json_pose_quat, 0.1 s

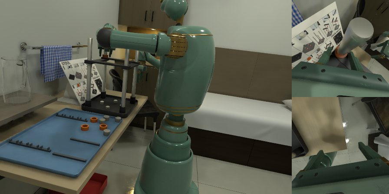R 331 -347 899, 0 0 -100, 0 -100 0, 110. L 538 -103 1087, 32 -59 -74, -88 -48 1, 54. Base. Camera 24 1171 1231, 15 -94 -29, -98 -19 11
{"right": {"position": [0.331, -0.347, 0.899], "rotation": [0.001, -1.000, -0.001, 0.000], "gripper": 0.110}, "left": {"position": [0.538, -0.103, 1.087], "rotation": [0.185, 0.804, -0.474, 0.307], "gripper": 0.054}, "base": [0.000, 0.000, 0.000]}

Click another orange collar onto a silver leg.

{"right": {"position": [0.330, -0.347, 0.899]}, "left": {"position": [0.537, -0.101, 1.090], "rotation": [0.185, 0.805, -0.474, 0.307]}}
